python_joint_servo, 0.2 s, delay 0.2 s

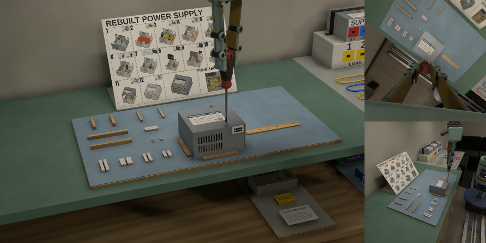R joints 6 36 77 0 66 34, 900 -96 289, 1 0 -100, -65 -76 -1, 30. Torso joints 67. Base. Camera 914 1263 816, 7 -89 -46, -100 -6 -3
arm.servo_j([0.113, 0.632, 1.345, 0.006, 1.151, 0.589])
arm.gripper.move(0.030)
torso.move(0.067)
base.move(0.000, 0.000, 0.000)

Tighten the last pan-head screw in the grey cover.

arm.servo_j([0.113, 0.637, 1.334, 0.010, 1.162, -0.058])
arm.gripper.move(0.021)
